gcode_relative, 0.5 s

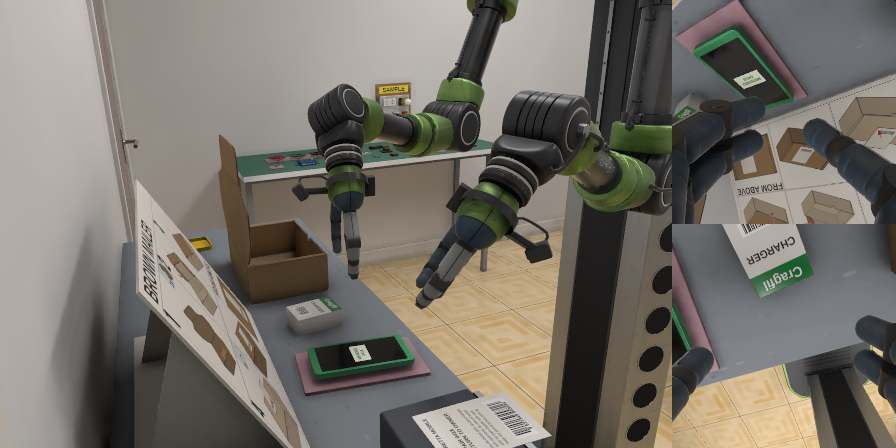R 544 118 1046, 0 -1 -100, -13 -99 1, 88, tips 0 -53 145, 12 51 147, -12 51 147. L 511 360 1089, 42 -30 -86, 59 81 1, 23, tips 0 21 145, 12 -20 146, -12 -20 146. Base. Camera 766 900 1376, -24 -92 -32, -96 26 -4

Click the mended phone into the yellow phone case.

T1 G91 G1 X0.6 Y-0.8 Z-0.2 A0.0 B0.0 C0.0 S88.1
T2 G91 G1 X0.6 Y-0.8 Z0.0 A0.0 B0.0 C0.0 S23.4
M100 (base) 25.0 64.1 3.3
